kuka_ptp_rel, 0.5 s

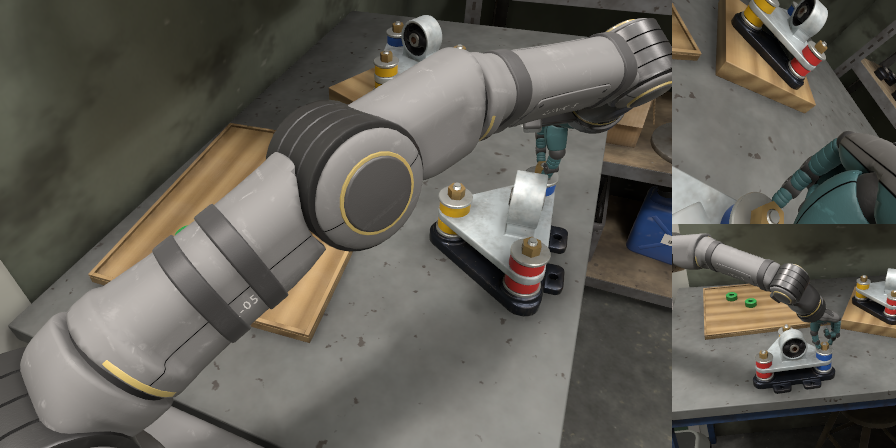R joints 27 62 -14 38 47 65 -69, 626 -241 97, 0 0 -100, 92 39 0, 11, tips 14 23 104, 13 56 105, 6 37 60. Torso joints 532. Base. Camera 12 -246 516, 66 34 -67, 41 -91 -6

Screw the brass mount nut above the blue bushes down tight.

GRIP(1.3)
SET_thumb({thumb_x -11.7, thumb_y 9.8, thumb_z 0.1})
SET_index({index_x 11.8, index_y -9.7, index_z -0.4})
